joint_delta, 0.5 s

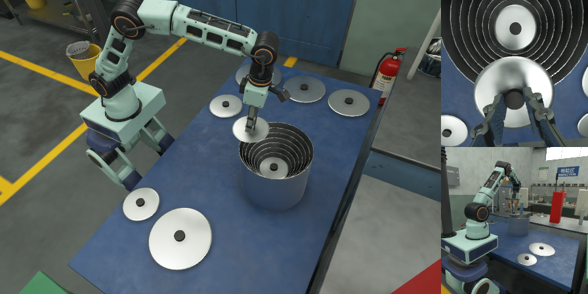R joints 3 35 20 74 -11 81 5, 555 87 274, -14 -2 -99, 20 -98 0, 28. Torso joints 329. Base. Camera 866 -507 971, -39 51 -77, 85 51 -9

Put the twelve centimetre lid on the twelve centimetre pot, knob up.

R462684468182482622503491
